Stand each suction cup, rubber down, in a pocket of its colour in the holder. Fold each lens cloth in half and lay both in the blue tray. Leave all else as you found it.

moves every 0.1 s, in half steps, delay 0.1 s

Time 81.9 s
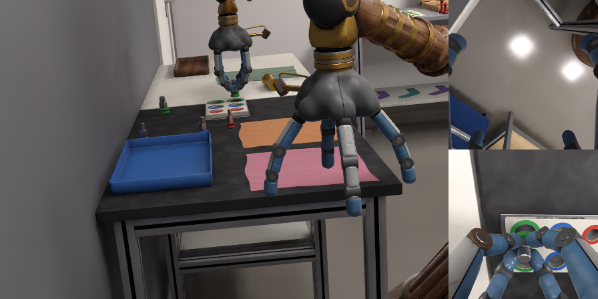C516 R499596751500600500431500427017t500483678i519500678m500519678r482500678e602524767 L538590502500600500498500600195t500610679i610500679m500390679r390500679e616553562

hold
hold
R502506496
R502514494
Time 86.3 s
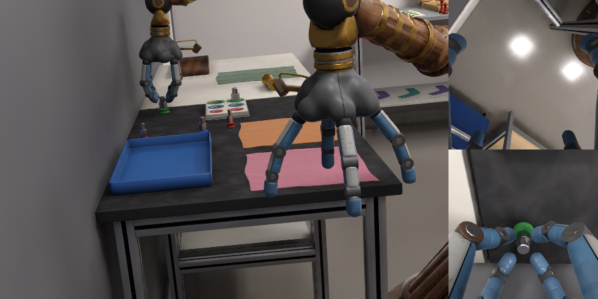C516 R444602750492600500432494427035t500473679i528500679m500527679r473500679e550502744 L538591501500600500498500600195t500610679i610500679m500390679r390500679e616553562

R504512500t500505500i495500500m500495500r505500500
Rt500505500i495500500m500495500r505500500
Rt500505500i495500500m500495500r505500500
Rt500505500i495500500m500499500r505500500
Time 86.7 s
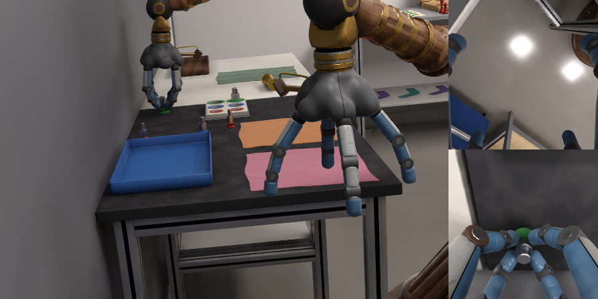C516 R444604750491600500432494427024t500479679i522500679m500522679r478500679e550502743 L538591502500600500498500600195t500610679i610500679m500390679r390500679e616553562

Rt500501499i498500499m500497498r502500499
Rt500505497i492500496m500491496r507500496
Rt500508494i487500492m500485492r513500492
Rt500510494i485500491m500483491r515500491
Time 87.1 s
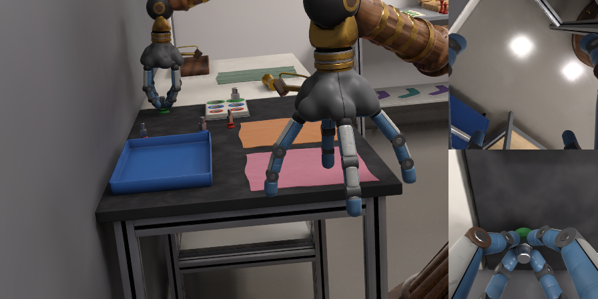C516 R444604750491600500432494427021t500480679i521500679m500521679r480500679e550502743 L538591502500600500498500600195t500610679i610500679m500390679r390500679e616553562

Rm500485492r514500492
Ri486501493
Rr513500493
Rt500509496
